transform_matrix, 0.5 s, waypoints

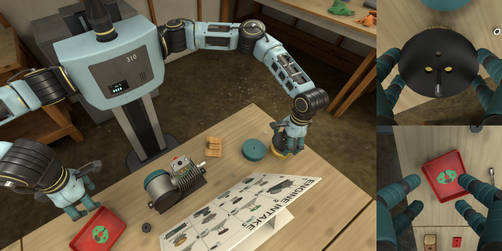R 411 -265 217, 0 0 -100, 100 0 0, 41, tips 18 -29 131, 19 29 131, -19 28 131, -19 -29 131. L 556 410 77, 0 0 -100, -87 50 0, 83, tips 19 49 131, 19 -51 132, -19 -50 131, -19 49 132. Base. Camera 706 -87 723, -54 28 -79, 54 84 -7
right matrix: 0.001 1.000 0.000 0.411 1.000 -0.001 0.003 -0.265 0.003 0.000 -1.000 0.217; gripper: 0.041; thumb: 0.018 -0.029 0.131; index: 0.019 0.029 0.131; middle: -0.019 0.028 0.131; ring: -0.019 -0.029 0.131
left matrix: -0.502 -0.865 -0.001 0.556 -0.865 0.502 0.003 0.410 -0.002 0.002 -1.000 0.077; gripper: 0.083; thumb: 0.019 0.049 0.131; index: 0.019 -0.051 0.132; middle: -0.019 -0.050 0.131; ring: -0.019 0.049 0.132
base: 0.000 0.000 0.000

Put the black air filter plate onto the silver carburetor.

right matrix: 0.001 1.000 0.000 0.411 1.000 -0.001 0.002 -0.265 0.002 0.000 -1.000 0.217; gripper: 0.042; middle: -0.019 0.029 0.131
left matrix: -0.299 -0.954 -0.002 0.508 -0.954 0.299 0.001 0.235 0.000 0.002 -1.000 0.153; gripper: 0.068; thumb: 0.019 0.038 0.132; index: 0.019 -0.033 0.132; middle: -0.019 -0.032 0.132; ring: -0.019 0.032 0.132
